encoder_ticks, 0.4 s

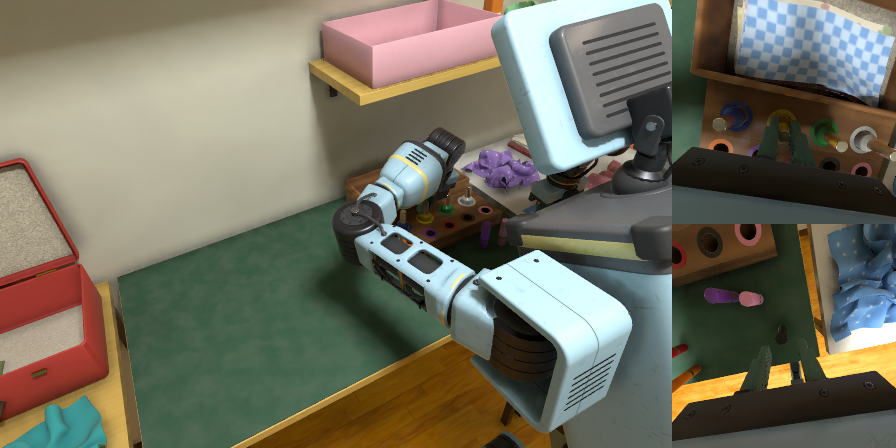R joints 142 38 -99 137 -82 82 -82, 356 -127 108, 9 0 -100, 0 -100 0, 36. L joints 117 18 -81 91 70 -92 71, 580 44 75, 26 -1 -96, 0 -100 1, 15. Torso joints 323. Base. Camera -148 611 762, 72 -31 -63, -44 -89 -7
3665,2479,927,3606,1114,2980,1114,36,3380,2252,1128,3081,2848,1000,2856,15,323,0,0,2048

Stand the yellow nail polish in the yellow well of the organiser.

3666,2479,927,3606,1114,2980,1114,36,3380,2252,1128,3081,2848,1000,2856,34,323,0,0,2048
